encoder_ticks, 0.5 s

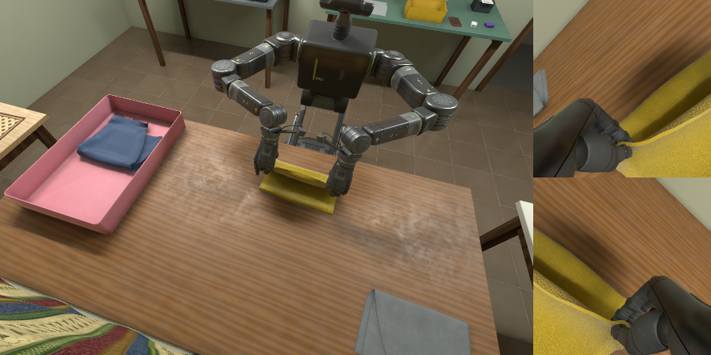R joints 99 32 -86 91 72 -82 60, 570 -118 83, -26 2 -96, 96 0 -26, 0, tips 16 40 124, 22 50 126, 5 49 126, -12 46 122, -28 86 110. L joints 107 30 -98 86 81 -72 52, 586 112 82, -26 2 -96, -96 11 26, 0, tips 14 -43 124, 22 -52 126, 2 -49 125, -13 -47 122, -27 -49 109. Torso joints 186. Base. Camera 1145 28 870, -55 -16 -82, -30 95 2
3176,2416,1067,3081,2864,1117,2727,0,16,40,124,22,50,126,5,49,126,-12,46,122,-28,86,110,3267,2390,929,3023,2965,1232,2639,0,14,-43,124,22,-52,126,2,-49,125,-13,-47,122,-27,-49,109,186,0,0,2048

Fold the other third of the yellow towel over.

3146,2317,1078,2825,2977,1069,2562,0,21,81,98,18,24,111,5,34,117,-12,46,122,-28,88,109,3212,2270,949,2738,3094,1142,2453,0,22,-87,97,18,-24,112,6,-37,118,-13,-48,122,-27,-49,109,186,0,0,2048
